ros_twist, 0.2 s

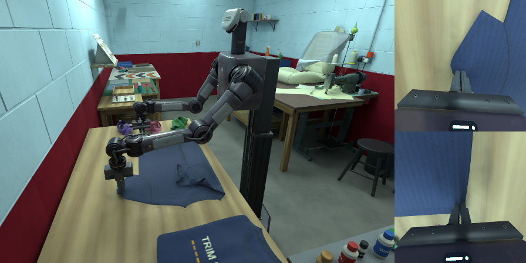R 603 -191 815, 0 0 -100, 99 15 0, 4. L 649 334 826, 2 0 -100, -99 -15 -3, 2. Base. Camera 424 1143 1463, -12 -90 -42, -99 14 0

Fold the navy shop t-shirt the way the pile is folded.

right_twist: {linear: {x: -0.017, y: -0.004, z: 0.035}, angular: {x: 0.00, y: -0.02, z: -0.02}}
right_gripper: {position: 0.000}
left_twist: {linear: {x: -0.051, y: -0.008, z: 0.108}, angular: {x: 0.04, y: -0.17, z: 0.00}}
left_gripper: {position: 0.000}
cmd_vel: {linear: {x: 0.000, y: 0.000}, angular: {z: 0.00}}
